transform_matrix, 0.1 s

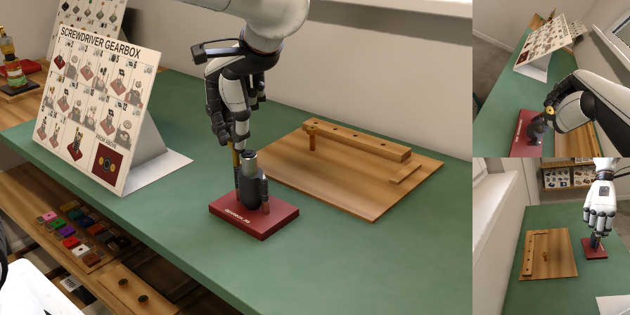R 525 -22 152, -1 1 -100, 33 95 1, 16, tips 21 48 177, 34 83 178, 9 86 179, -14 57 90, -30 56 81. Base. Camera -20 -633 566, 58 65 -49, 71 -70 -8
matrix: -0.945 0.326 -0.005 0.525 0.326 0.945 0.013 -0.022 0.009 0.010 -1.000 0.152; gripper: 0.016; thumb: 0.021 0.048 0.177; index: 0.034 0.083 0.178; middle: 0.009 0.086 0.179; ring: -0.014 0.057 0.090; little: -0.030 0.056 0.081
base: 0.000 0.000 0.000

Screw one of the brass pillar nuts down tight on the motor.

matrix: -0.865 0.502 -0.004 0.525 0.502 0.865 0.013 -0.022 0.010 0.010 -1.000 0.152; gripper: 0.000; thumb: 0.022 0.059 0.174; index: 0.033 0.079 0.177; middle: 0.008 0.079 0.176; ring: -0.014 0.057 0.086; little: -0.029 0.057 0.077
